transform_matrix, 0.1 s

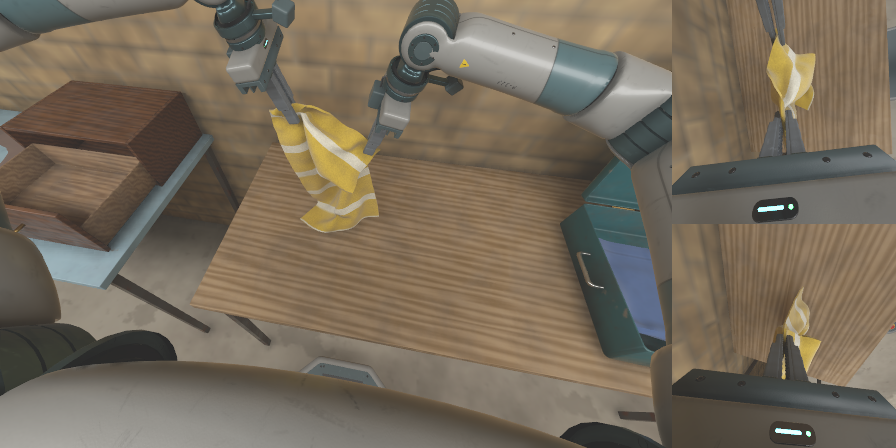R 621 21 321, 21 24 -95, -98 0 -22, 6. L 610 193 391, 26 -24 -94, -96 0 -27, 7. Base. Head 10 55. Camera 128 14 708, 56 10 -82, 17 -98 0
right matrix: 0.056 -0.975 0.215 0.621 -0.971 -0.004 0.237 0.021 -0.231 -0.222 -0.947 0.321; gripper: 0.006
left matrix: -0.060 -0.964 0.260 0.610 -0.971 -0.004 -0.240 0.193 0.233 -0.267 -0.935 0.391; gripper: 0.007
base: 0.000 0.000 0.000
head: 0.175 0.960

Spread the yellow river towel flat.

right matrix: 0.054 -0.968 0.244 0.607 -0.977 0.000 0.215 -0.002 -0.208 -0.250 -0.946 0.366; gripper: 0.007
left matrix: -0.067 -0.965 0.252 0.599 -0.965 -0.001 -0.261 0.177 0.252 -0.261 -0.932 0.422; gripper: 0.006
